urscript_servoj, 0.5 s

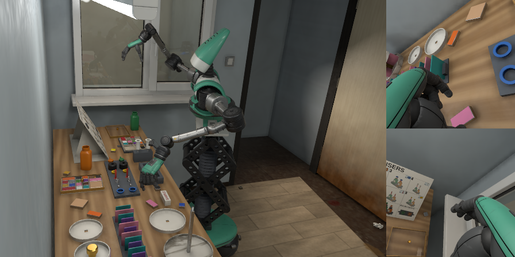R joints 107 43 -55 93 73 -108 42, 500 -202 522, 0 0 -100, 100 -1 0, 96, tips 15 -12 123, 21 106 124, 4 106 125, -13 107 122, -28 104 102. L joints 92 117 -113 117 40 -51 63, 290 590 88, -9 8 -99, -73 -69 1, 32, tips 15 -14 124, 15 -79 126, 6 -43 74, -10 -40 66, -21 -40 59. Torso joints 302. Base. Camera 170 1983 933, -4 -93 -36, -100 1 9
servoj([1.8660, 0.7590, -0.9659, 1.6254, 1.2711, -1.8864, 0.7334]) # right
rq_move(0) # right
set_thumb([0.015, -0.012, 0.123]) # right
set_index([0.021, 0.106, 0.124]) # right
set_middle([0.004, 0.106, 0.125]) # right
set_ring([-0.013, 0.107, 0.122]) # right
set_little([-0.028, 0.104, 0.102]) # right
servoj([1.6039, 2.0427, -1.9750, 2.0367, 0.7054, -0.8878, 1.1057]) # left
rq_move(170) # left
set_thumb([0.015, -0.014, 0.124]) # left
set_index([0.015, -0.079, 0.126]) # left
set_middle([0.006, -0.043, 0.074]) # left
set_ring([-0.010, -0.040, 0.066]) # left
set_little([-0.021, -0.040, 0.059]) # left
set_torso([0.302])
set_base([0.000, 0.000, 0.0000])

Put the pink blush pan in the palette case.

servoj([1.8735, 0.7560, -0.9640, 1.6212, 1.2720, -1.8914, 0.7318]) # right
servoj([1.6148, 2.0251, -2.1071, 1.9336, 0.6014, -0.7787, 1.1880]) # left
set_thumb([0.016, -0.014, 0.124]) # left
set_ring([-0.010, -0.041, 0.065]) # left
set_torso([0.300])
set_base([0.000, 0.000, 0.0002])
